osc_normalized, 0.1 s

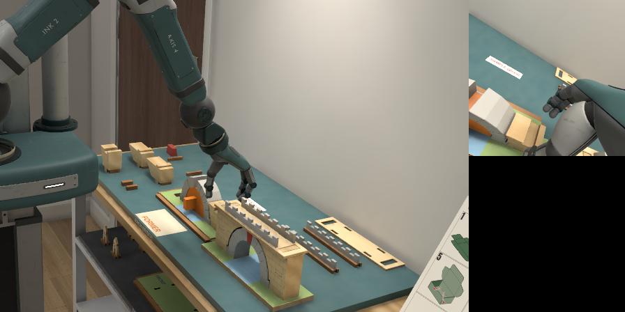R 55 531 122, -13 -8 -99, 20 97 -11, 61, tips 15 9 124, 21 85 125, 4 85 125. Base. Camera 1246 -203 732, -79 50 -35, 51 86 7

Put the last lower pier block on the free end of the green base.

[0.009, -0.005, 0.066, -0.077, 0.071, -0.166, -0.27, 0.000, 0.000, 0.000, 0.000, 0.000, 0.000, 0.000, 0.000, 0.000, 0.000, 0.000, 0.000]
